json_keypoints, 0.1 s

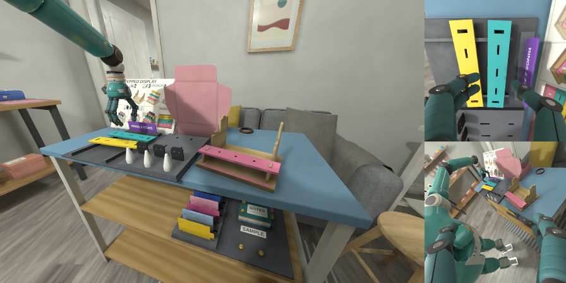R 382 -94 412, -8 83 -55, 88 -21 -44, 126, tips 0 -75 146, 12 74 147, -12 74 147. L 317 732 97, -1 -1 -100, 91 42 -1, 53, tips 0 36 145, 12 -34 146, -12 -35 147. Base. Head 46 23. Camera 172 66 250, 64 66 -40, 72 -70 0
{"right": {"points": [391.0, -193.4, 477.5, 317.5, -78.7, 443.3, 445.6, -108.7, 379.7], "thumb": [0.0, -74.9, 145.6], "index": [11.5, 73.6, 146.7], "middle": [-11.5, 73.6, 146.7]}, "left": {"points": [317.9, 732.5, 217.1, 349.7, 747.4, 96.7, 283.5, 716.5, 97.5], "thumb": [0.0, 35.8, 145.3], "index": [11.5, -34.2, 146.3], "middle": [-11.5, -34.6, 146.5]}, "base": [0.0, 0.0, 0.000], "head": [0.800, 0.409]}

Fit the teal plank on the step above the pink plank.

{"right": {"points": [391.2, -193.7, 478.2, 317.8, -79.0, 443.9, 445.9, -108.9, 380.4]}, "left": {"points": [311.3, 757.8, 204.1, 343.2, 773.7, 83.7, 276.5, 742.5, 84.5], "thumb": [0.0, 36.1, 145.3], "index": [11.5, -34.6, 146.3], "middle": [-11.5, -35.3, 146.5]}}
